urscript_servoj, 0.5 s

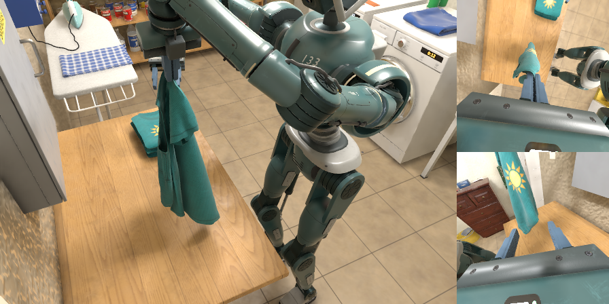R joints 110 90 -118 116 -25 43 -80, 418 -244 350, 35 88 -34, 93 -36 1, 60. L joints 116 18 -74 66 -65 109 -31, 476 56 558, -1 -26 -97, -100 0 1, 3. Torso joints 487. Base. Camera 641 690 928, -31 -67 -68, -91 42 0
servoj([1.9135, 1.5716, -2.0563, 2.0211, -0.4294, 0.7486, -1.3972]) # right
rq_move(116) # right
servoj([2.0238, 0.3167, -1.2887, 1.1451, -1.1426, 1.9001, -0.5378]) # left
rq_move(249) # left
set_torso([0.487])
set_base([0.000, 0.000, 0.0000])

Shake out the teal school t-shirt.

servoj([1.9136, 1.5715, -2.0563, 2.0212, -0.4302, 0.7492, -1.3964]) # right
rq_move(244) # left
set_base([0.000, 0.000, -0.0001])
